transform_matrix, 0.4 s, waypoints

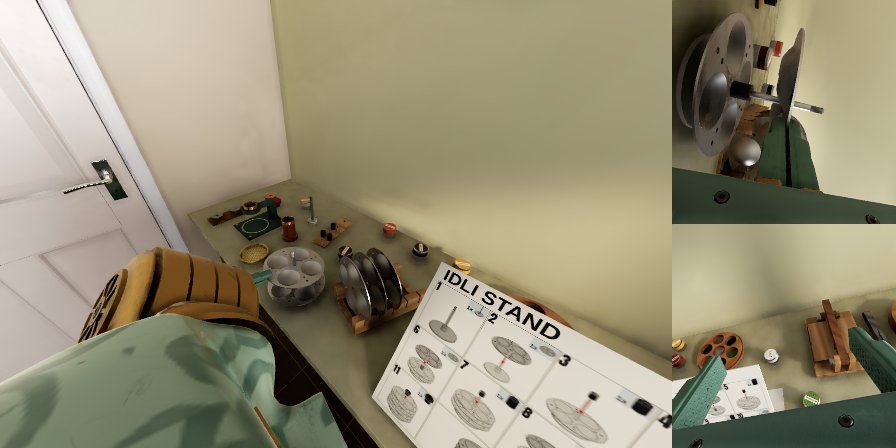R 440 -296 455, 85 18 -50, 22 -98 1, 110. L 192 506 105, 99 8 -10, 11 0 99, 1. Base. Head 59 34. Camera 135 75 536, 43 70 -56, 85 -52 0
right matrix: 0.486 0.216 0.847 0.440 0.113 -0.976 0.185 -0.296 0.867 0.006 -0.498 0.455; gripper: 0.110
left matrix: -0.080 0.105 0.991 0.192 0.997 -0.004 0.081 0.506 0.013 0.994 -0.105 0.105; gripper: 0.001
base: 0.000 0.000 0.000
head: 1.022 0.599

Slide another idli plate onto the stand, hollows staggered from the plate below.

left matrix: -0.084 0.185 0.979 0.193 0.996 0.003 0.085 0.506 0.013 0.983 -0.185 0.075; gripper: 0.000
head: 1.021 0.598
